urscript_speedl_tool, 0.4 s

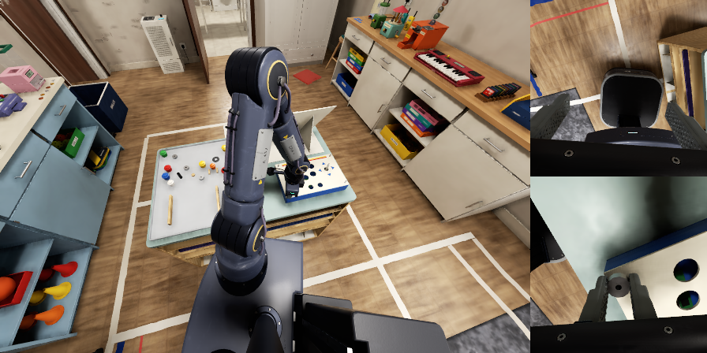R 104 682 365, 0 100 0, 8 0 100, 23. L -467 378 -148, 0 100 0, 12 0 99, 110. Base. Head -83 57. Camera 755, 0 83 55, 100 0 0

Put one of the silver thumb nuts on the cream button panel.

speedl(in_tool([0.000, 0.000, -0.002, 0.00, -0.01, 1.99]), a=5) # right
rq_move(255) # right
speedl(in_tool([0.000, 0.000, 0.000, 0.00, 0.00, 0.00]), a=5) # left
rq_move(0) # left
set_base([0.000, 0.000, 0.000])
set_head([0.00, 0.00])
